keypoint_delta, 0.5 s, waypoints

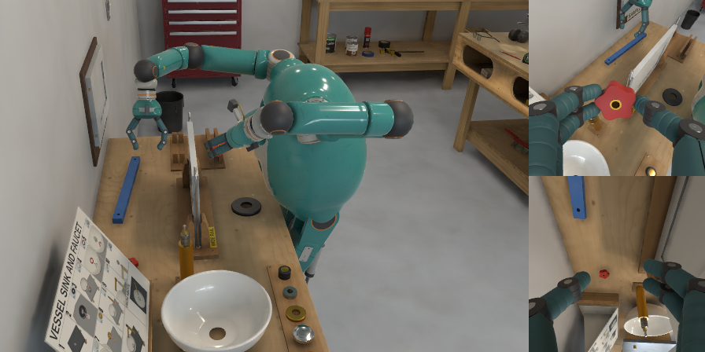R -349 787 1497, 1 95 -31, 98 6 21, 58, tips 0 -38 145, 12 36 147, -12 37 146. L -90 606 1160, -56 60 57, 71 0 70, 34, tips 0 26 145, 12 -24 146, -12 -26 146. Base. Camera 1069, 2 51 86, 100 -3 0

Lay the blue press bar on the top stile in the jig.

R406611600491515567504507550t500500500i500500500m500500500 L500500500489500489511500510t500482494i500514496m500516495 B500500500
